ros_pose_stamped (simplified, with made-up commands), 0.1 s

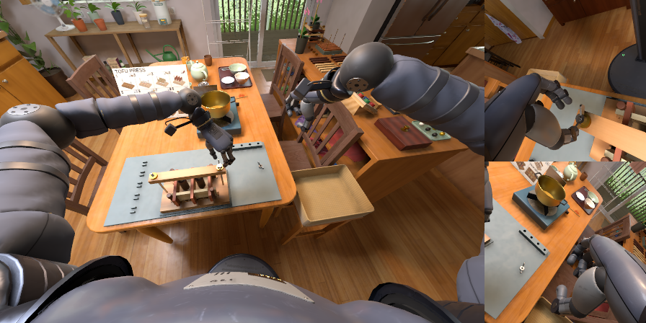R 518 -119 378, 0 0 -100, 90 43 0, 22, tips 17 21 106, 17 73 108, 6 44 74, -10 40 66, -21 39 60. L 473 116 225, 0 0 -100, 49 87 0, 36, tips 15 -22 124, 24 -72 125, 6 -72 125, -10 -40 66, -21 -40 60. Base. Camera 123 6 700, 59 5 -81, 8 -100 0
right_pose: {position: {x: 0.5181, y: -0.1192, z: 0.3785}, orientation: {x: 0.536, y: 0.844, z: 0.001, w: 0.001}}
right_gripper: {position: 0.0221}
right_thumb: {thumb_x: 0.0170, thumb_y: 0.0213, thumb_z: 0.1064}
right_index: {index_x: 0.0168, index_y: 0.0730, index_z: 0.1079}
right_middle: {middle_x: 0.0062, middle_y: 0.0437, middle_z: 0.0743}
right_ring: {ring_x: -0.0097, ring_y: 0.0400, ring_z: 0.0658}
right_little: {little_x: -0.0210, little_y: 0.0394, little_z: 0.0597}
left_pose: {position: {x: 0.4735, y: 0.1161, z: 0.2255}, orientation: {x: -0.252, y: -0.968, z: -0.001, w: 0.001}}
left_gripper: {position: 0.0355}
left_thumb: {thumb_x: 0.0146, thumb_y: -0.0215, thumb_z: 0.1242}
left_index: {index_x: 0.0239, index_y: -0.0721, index_z: 0.1254}
left_middle: {middle_x: 0.0064, middle_y: -0.0721, middle_z: 0.1250}
left_ring: {ring_x: -0.0098, ring_y: -0.0399, ring_z: 0.0661}
left_little: {little_x: -0.0215, little_y: -0.0395, little_z: 0.0596}
base: {forward: 0.0000, left: 0.0000, turn_left: 0.000}

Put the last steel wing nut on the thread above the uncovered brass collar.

right_pose: {position: {x: 0.5183, y: -0.1192, z: 0.3783}, orientation: {x: 0.536, y: 0.844, z: 0.001, w: 0.001}}
right_gripper: {position: 0.0223}
right_thumb: {thumb_x: 0.0167, thumb_y: 0.0205, thumb_z: 0.1068}
right_index: {index_x: 0.0163, index_y: 0.0736, index_z: 0.1080}
right_middle: {middle_x: 0.0062, middle_y: 0.0437, middle_z: 0.0744}
right_ring: {ring_x: -0.0097, ring_y: 0.0400, ring_z: 0.0657}
right_little: {little_x: -0.0211, little_y: 0.0394, little_z: 0.0590}
left_pose: {position: {x: 0.4770, y: 0.1124, z: 0.2293}, orientation: {x: -0.240, y: -0.971, z: -0.001, w: 0.001}}
left_gripper: {position: 0.0332}
left_thumb: {thumb_x: 0.0156, thumb_y: -0.0245, thumb_z: 0.1242}
left_index: {index_x: 0.0239, index_y: -0.0711, index_z: 0.1254}
left_middle: {middle_x: 0.0064, middle_y: -0.0711, middle_z: 0.1250}
left_little: {little_x: -0.0212, little_y: -0.0395, little_z: 0.0592}
base: {forward: 0.0001, left: 0.0000, turn_left: 0.000}
